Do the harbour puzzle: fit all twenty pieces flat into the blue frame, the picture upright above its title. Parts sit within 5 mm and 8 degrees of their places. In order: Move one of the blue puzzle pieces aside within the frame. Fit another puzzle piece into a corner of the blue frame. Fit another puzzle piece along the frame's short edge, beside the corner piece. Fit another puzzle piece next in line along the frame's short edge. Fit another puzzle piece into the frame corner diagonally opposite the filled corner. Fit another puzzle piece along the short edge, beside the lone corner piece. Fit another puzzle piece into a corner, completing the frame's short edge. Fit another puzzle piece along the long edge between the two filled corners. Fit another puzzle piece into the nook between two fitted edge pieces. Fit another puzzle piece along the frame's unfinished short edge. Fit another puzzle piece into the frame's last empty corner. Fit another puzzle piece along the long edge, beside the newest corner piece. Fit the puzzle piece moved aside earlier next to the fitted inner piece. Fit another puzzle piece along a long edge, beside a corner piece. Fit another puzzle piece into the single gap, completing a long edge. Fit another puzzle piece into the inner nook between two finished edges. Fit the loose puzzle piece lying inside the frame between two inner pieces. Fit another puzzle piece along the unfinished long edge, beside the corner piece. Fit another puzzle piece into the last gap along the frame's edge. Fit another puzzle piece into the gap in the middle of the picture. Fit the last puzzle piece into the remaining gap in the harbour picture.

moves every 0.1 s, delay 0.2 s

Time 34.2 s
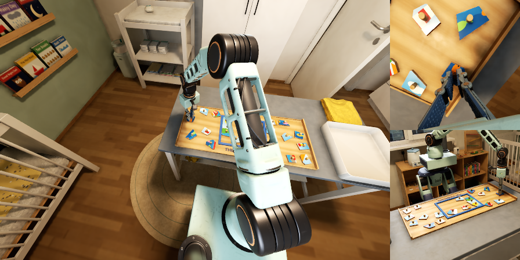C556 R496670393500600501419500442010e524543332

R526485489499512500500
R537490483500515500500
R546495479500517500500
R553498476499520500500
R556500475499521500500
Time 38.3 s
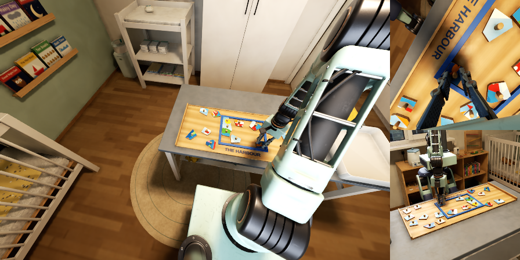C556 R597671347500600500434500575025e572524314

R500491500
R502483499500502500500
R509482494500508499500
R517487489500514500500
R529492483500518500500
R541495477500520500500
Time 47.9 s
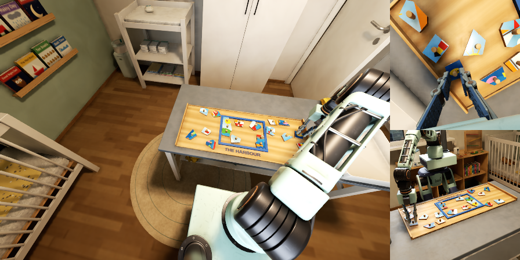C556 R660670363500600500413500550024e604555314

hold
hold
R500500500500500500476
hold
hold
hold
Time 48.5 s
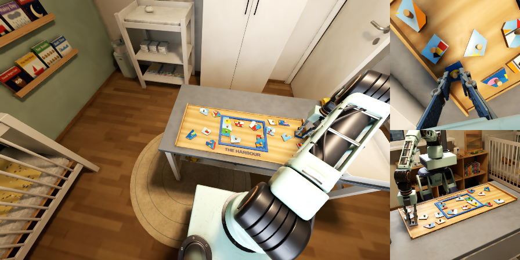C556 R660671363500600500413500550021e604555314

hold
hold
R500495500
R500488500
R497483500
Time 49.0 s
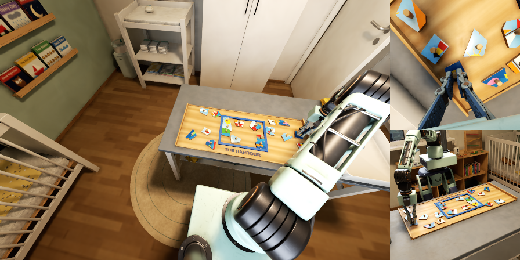C556 R660671363500600500413500550011e604555314

R490481500
R478483499500499500500
R465488498500498500500
R454493497499498500500
R445496497499498500500
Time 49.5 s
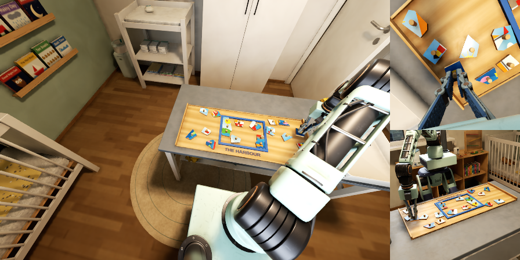C556 R655663363500600501413500550011e600547312

R439499496499498501500
R437500496499498501500
R435500496500498501500
R436499496500497501500
R436500496
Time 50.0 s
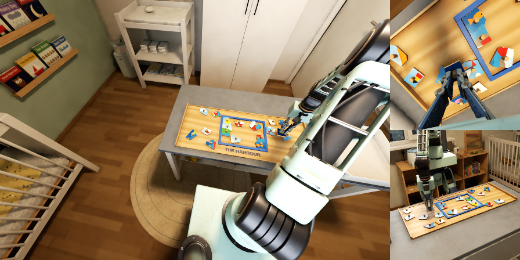C556 R625662361501600500411500546011e584530312

R436500496499498500500
R435500496499497500500
R436500496
R437500496500498501500
R437500496500497501500
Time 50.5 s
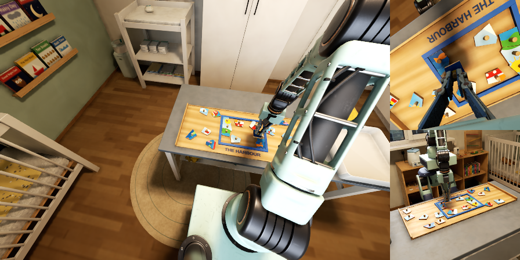C556 R590661359501600500409501542011e566520312

R443500497
R449500497499498501500
R460502498
R472507498500499501500
R484512498
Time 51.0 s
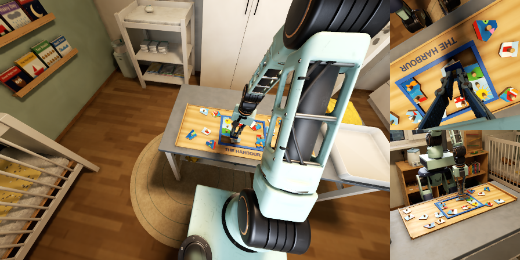C556 R557661356501600500408501538011e549516312

R493517499
R498515500
R500508501
hold
hold
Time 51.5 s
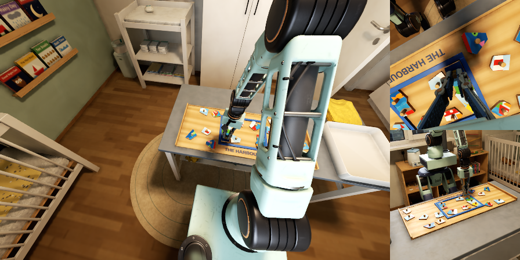C556 R549668356500600500407500537011e545520316

R500501500500499500500
R500502500500498500500
R500505501
R500507501
R500507501
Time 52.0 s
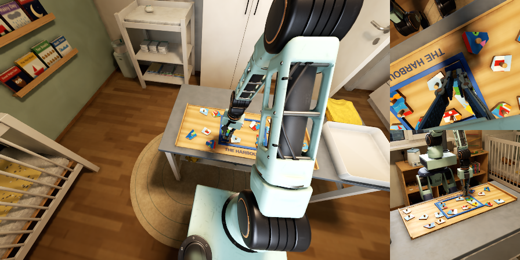C556 R549669356500600500407500536011e545520317

R499505500
R499502500
hold
hold
R500500500500500500513
hold
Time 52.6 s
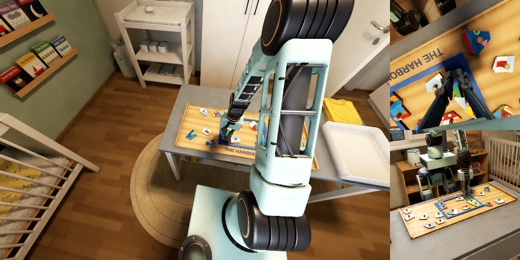C556 R549672356500600500407500536011e545522319

hold
hold
hold
hold
R500491500
R498482500500502500500
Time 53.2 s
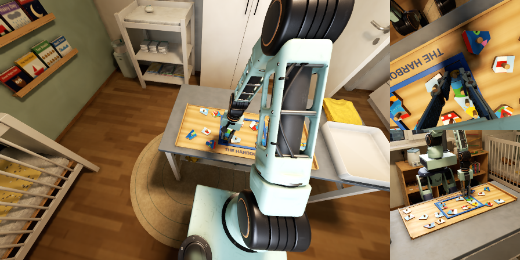C556 R549672356500600500407500536024e545522319

R490481501500506500500
R480486503500511499500
R467492505500515499500
R455495506500518500500
R449498506500519500500
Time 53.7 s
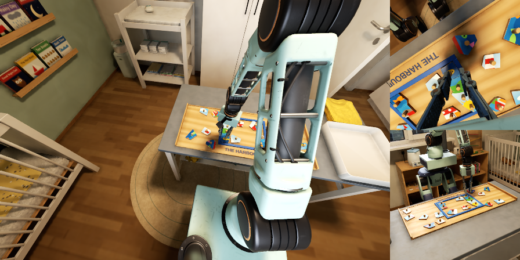C556 R542664357500600500412500547024e541518314

R446500506500520500500
R447501506500520500500
R451500507500518500500
R457500506500516500500
R465501504500513500500
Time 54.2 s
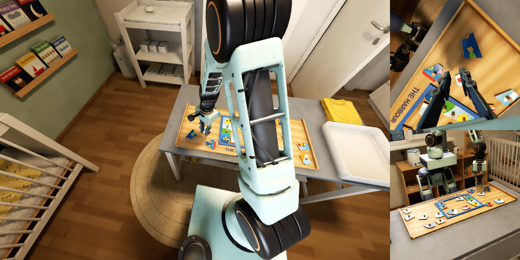C556 R515663360501600500434500575024e521520312

R476505503500509501500
R485508502501506501500
R493507501
R498502500500501500500
hold
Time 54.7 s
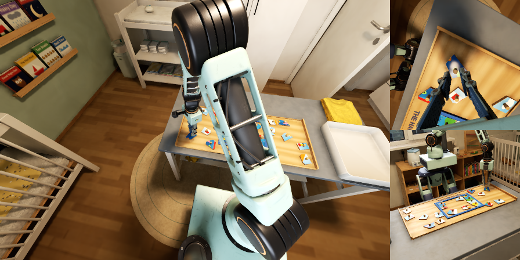C556 R500666362500600500449500586024e509524311

hold
R501508501
R501514501
R501515501
R500510500
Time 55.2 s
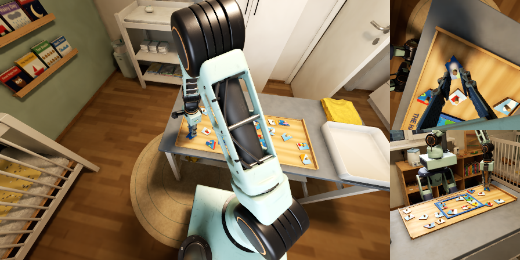C556 R500668362501600500450500586024e508526312

R500506500
hold
hold
hold
R500500500500500500476
hold
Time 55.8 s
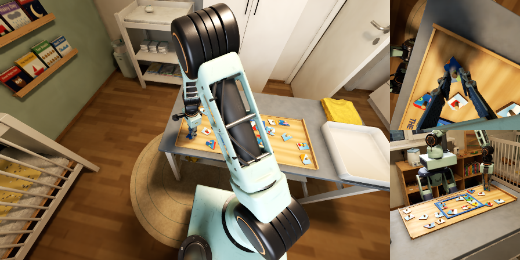C556 R500672362500600500450500587024e508529314

hold
hold
hold
hold
R500495500
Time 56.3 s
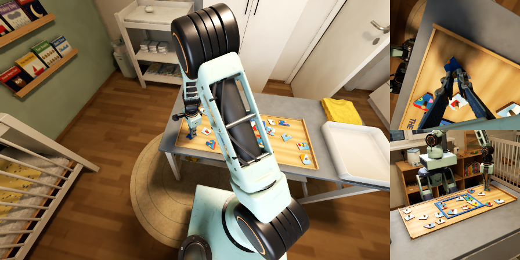C556 R500672362500600500450500587011e508529314

R500488500
R504483499500496500500
R510481498500491500500
R521483497500484500500
R534488495500475500500
